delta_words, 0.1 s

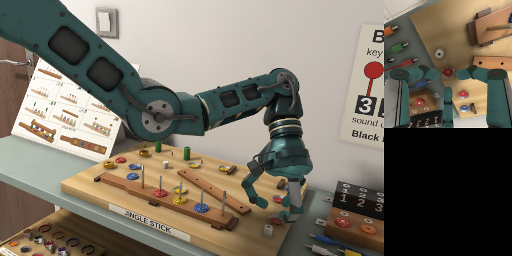R 188 363 570, 0 100 0, -19 0 98, 37, tips 0 -27 137, 23 13 136, -23 13 136. Base. Camera 414, 2 33 95, 100 -5 0

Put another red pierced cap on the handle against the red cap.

R right 1 down 10 away 1 tipaway 0t500500500i500500500m501500500 B500500500
